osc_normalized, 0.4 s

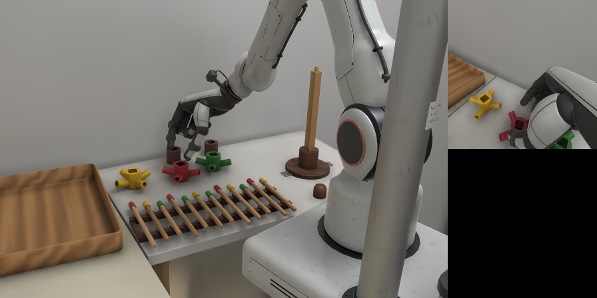R 663 -28 92, 1 47 -88, 100 -2 0, 37, tips 21 26 176, 21 107 178, 9 62 105, -14 57 94, -31 55 84. Base. Camera -327 658 617, 70 -59 -40, -64 -77 2

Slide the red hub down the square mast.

[-0.005, -0.003, -0.053, -0.003, 0.003, 0.006, 0.46, 0.000, 0.000, 0.000, 0.000, 0.000, 0.000, 0.000, 0.000, 0.000, 0.000, 0.000, 0.000, 0.000, 0.000, 0.000, 0.000, 0.000, 0.000]
